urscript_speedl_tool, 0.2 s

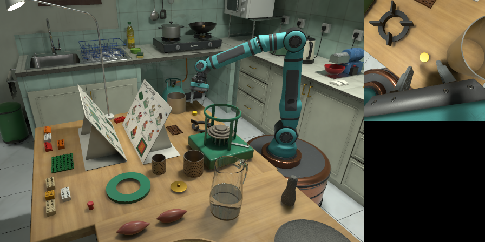R 100 739 1652, -16 88 -44, -94 0 34, 60. Base. Camera 811, 0 47 88, 100 -1 0

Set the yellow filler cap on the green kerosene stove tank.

speedl(in_tool([0.000, 0.000, 0.091, 0.00, 0.00, 0.00]), a=5)
rq_move(117)
set_base([0.000, 0.000, 0.00])
